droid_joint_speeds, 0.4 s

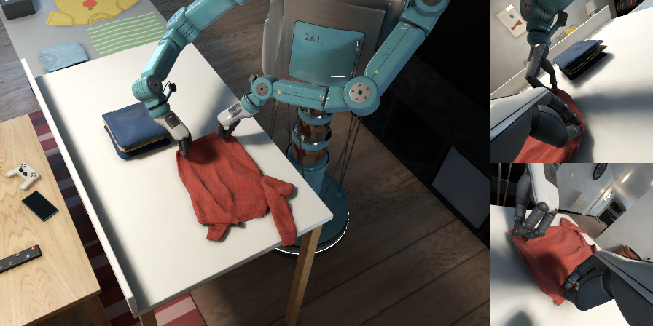R joints -1 46 1 91 83 -70 -65, 367 -368 35, -2 7 -100, 53 85 5, 0, tips 13 45 122, 22 53 125, 4 55 124. L joints 52 -17 -103 76 24 -54 63, 257 -254 34, -11 -9 -99, -64 77 0, 0, tips 15 -44 122, 22 -54 125, 5 -55 125. Torso joints 419. Base. Camera 1308 57 1171, -63 -15 -76, -26 96 3

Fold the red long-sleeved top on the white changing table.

[0.02, 0.00, 0.00, -0.04, 0.01, -0.01, -0.03, 1.00, 0.000, 0.000, 0.000, 0.000, 0.000, 0.000, 0.000, 0.000, 0.000, 0.27, -0.10, -0.29, -0.05, 0.17, 0.15, 0.32, 1.00, 0.000, 0.000, 0.000, 0.000, 0.000, 0.000, 0.000, 0.000, 0.000, -0.002, 0.000, 0.000, 0.000]
